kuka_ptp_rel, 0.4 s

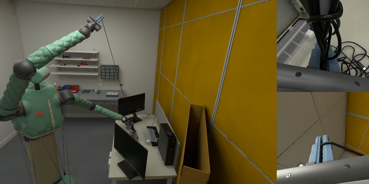R joints 136 -6 -66 71 -11 -21 19, 441 456 1401, 13 74 66, 50 52 -69, 3. L joints 141 134 -146 93 95 -25 -80, 498 866 121, 87 4 -49, -24 -83 -50, 11. Torso joints 827. Camera 1577 -397 1236, -60 73 -33, 76 65 4

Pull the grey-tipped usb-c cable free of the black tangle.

R: PTP_REL {A1 0.32, A2 0.08, A3 -0.04, A4 -0.35, A5 0.30, A6 0.29, A7 0.03}
R: GRIP(0.0)
L: PTP_REL {A1 2.00, A2 2.27, A3 0.88, A4 -0.59, A5 1.78, A6 -1.51, A7 28.52}
L: GRIP(0.3)
SET_torso({t1 1.0})
